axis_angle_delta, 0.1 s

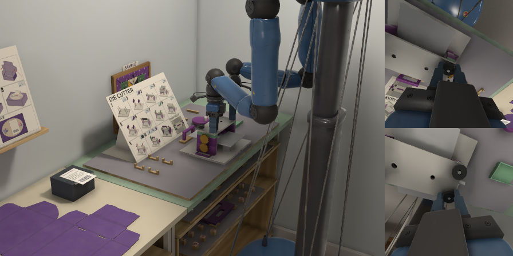R 320 -82 146, 0 0 -100, 48 -88 0, 26. L 319 88 145, 0 0 -100, -26 96 0, 26. Base. Camera -624 1845 1001, 47 -79 -39, -86 -52 1

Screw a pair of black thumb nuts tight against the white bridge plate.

right position: 0.0 0.0 0.0; rotation: 0.00 0.00 -1.00 27.5; gripper: 0.0
left position: 0.1 0.0 0.0; rotation: 0.01 -0.02 -1.00 23.5; gripper: 0.0
